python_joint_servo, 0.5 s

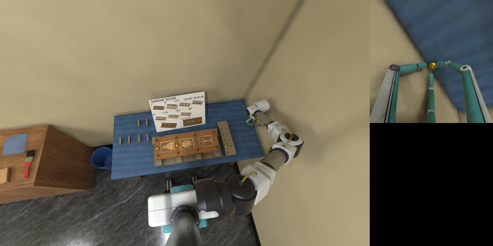R joints 58 63 -90 68 74 -60 -17, 516 -651 46, 0 -19 -98, 86 50 -10, 29, tips 0 -21 199, 18 10 200, -18 10 200. Torso joints 530. Base. Camera 36 -21 1233, 43 -5 -90, -13 -99 -1
arm.servo_j([1.018, 1.094, -1.570, 1.192, 1.285, -1.053, -0.299])
arm.gripper.move(0.029)
arm.move_thumb(0.000, -0.021, 0.199)
arm.move_index(0.018, 0.010, 0.200)
arm.move_middle(-0.018, 0.010, 0.200)
torso.move(0.530)
base.move(0.000, 0.000, 0.000)

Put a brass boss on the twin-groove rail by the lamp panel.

arm.servo_j([1.013, 1.032, -1.612, 1.090, 1.320, -1.001, -0.331])
arm.move_index(0.018, 0.010, 0.199)
